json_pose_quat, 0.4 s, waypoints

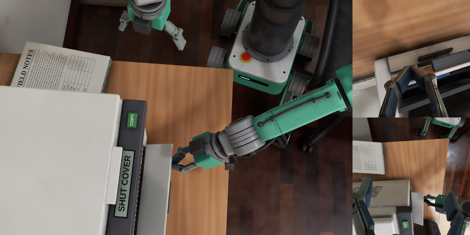R 488 -247 331, 0 0 -100, 0 100 0, 116. L 686 -125 89, 40 -65 -64, 90 42 14, 0. Camera 951 -14 1233, -32 -12 -94, -35 94 0
{"right": {"position": [0.488, -0.247, 0.331], "rotation": [0.001, 0.000, -1.000, -0.001], "gripper": 0.116}, "left": {"position": [0.686, -0.125, 0.089], "rotation": [0.385, 0.512, 0.748, -0.173], "gripper": 0.000}}

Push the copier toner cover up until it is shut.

{"right": {"rotation": [0.000, 0.000, -1.000, 0.000]}, "left": {"position": [0.693, -0.154, 0.124], "rotation": [0.384, 0.512, 0.749, -0.173]}}
